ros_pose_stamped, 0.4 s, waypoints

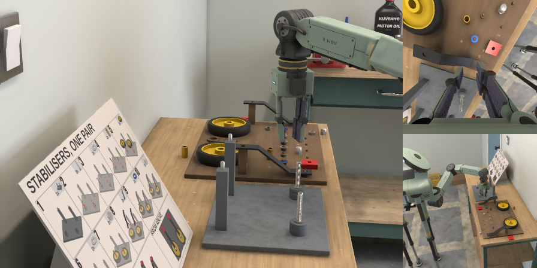R 679 -12 114, 0 0 -100, -97 -24 0, 28. Base. Camera 859 1385 551, 2 -95 -30, -100 -2 0
pose: {position: {x: 0.6793, y: -0.0121, z: 0.1144}, orientation: {x: -0.788, y: 0.616, z: 0.003, w: 0.000}}
gripper: {position: 0.0283}
base: {forward: 0.0000, left: 0.0000, turn_left: 0.000}

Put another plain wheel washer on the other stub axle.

pose: {position: {x: 0.6706, y: -0.1652, z: 0.0769}, orientation: {x: -0.787, y: 0.617, z: 0.001, w: -0.002}}
